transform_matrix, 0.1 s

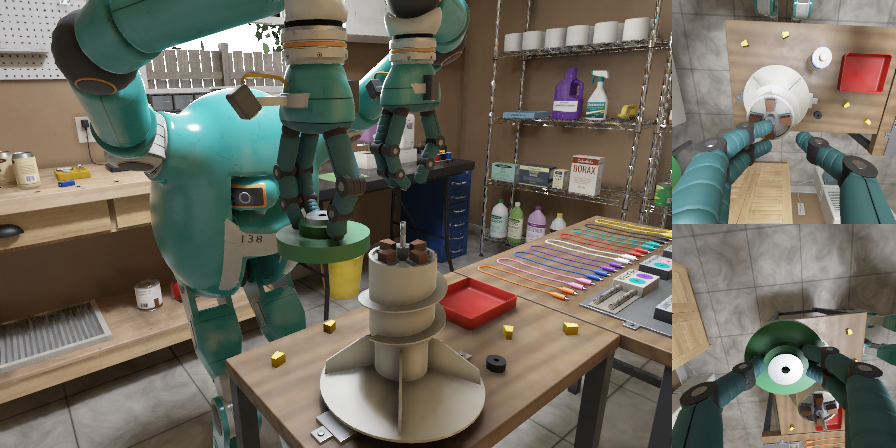R 624 -167 334, -1 0 -100, -100 0 1, 39, tips 0 -28 144, 12 27 146, -12 30 146. L 537 36 340, 0 0 -100, -3 100 0, 25, tips 0 22 145, 12 -21 147, -12 -21 147. Base. Camera 993 -393 459, -80 53 -29, 56 83 -3
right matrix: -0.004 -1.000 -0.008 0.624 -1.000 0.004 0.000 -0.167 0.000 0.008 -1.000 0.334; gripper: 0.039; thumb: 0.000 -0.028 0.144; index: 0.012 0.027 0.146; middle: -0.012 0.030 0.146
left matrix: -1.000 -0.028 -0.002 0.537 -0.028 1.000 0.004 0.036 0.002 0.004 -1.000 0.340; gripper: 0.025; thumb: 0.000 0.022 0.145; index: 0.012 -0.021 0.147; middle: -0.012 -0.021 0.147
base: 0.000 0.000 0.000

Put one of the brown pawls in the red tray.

right gripper: 0.024; thumb: 0.000 0.001 0.133; index: 0.012 0.005 0.139; middle: -0.012 0.004 0.138
left matrix: -0.986 -0.165 -0.007 0.526 -0.165 0.986 0.007 0.012 0.006 0.008 -1.000 0.305; gripper: 0.026; thumb: 0.000 0.022 0.146; middle: -0.012 -0.021 0.146
